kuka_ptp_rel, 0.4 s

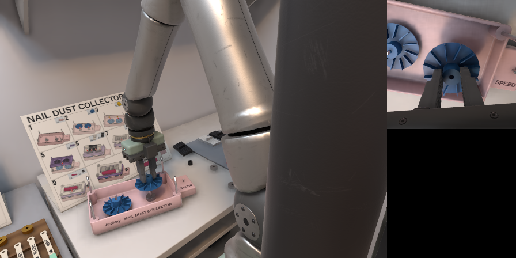R joints 11 23 8 122 -5 36 1, 462 -26 90, 0 0 -100, 0 -100 0, 23. Torso joints 497. Base. Camera -109 265 492, 71 -59 -39, -65 -76 -5

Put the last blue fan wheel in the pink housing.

PTP_REL {A1 -0.09, A2 1.00, A3 -0.20, A4 -0.02, A5 -0.22, A6 -0.97, A7 0.08}
GRIP(0.0)
